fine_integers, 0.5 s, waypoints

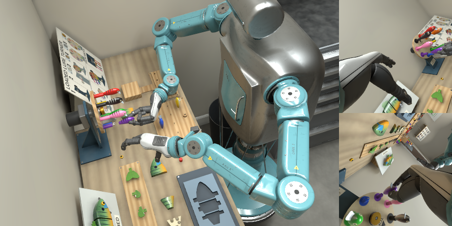R 537 -32 175, 100 1 -1, -1 100 2, 4, tips 15 34 124, 16 61 125, 7 45 63. L 535 186 264, 45 -25 -86, -74 43 -51, 96, tips 15 12 123, 21 -106 124, 4 -106 125. Base. Camera 550 783 1182, -13 -61 -78, -95 29 -8
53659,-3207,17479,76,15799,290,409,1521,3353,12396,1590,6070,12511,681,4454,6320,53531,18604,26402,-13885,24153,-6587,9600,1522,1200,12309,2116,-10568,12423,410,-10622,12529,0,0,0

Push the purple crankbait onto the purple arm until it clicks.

54221,-3217,17440,144,15671,333,0,1665,4660,11992,1767,4876,12099,680,4460,6317,53528,18597,26405,-13883,24153,-6589,9600,1522,1200,12309,2116,-10567,12423,410,-10622,12529,0,-1,0
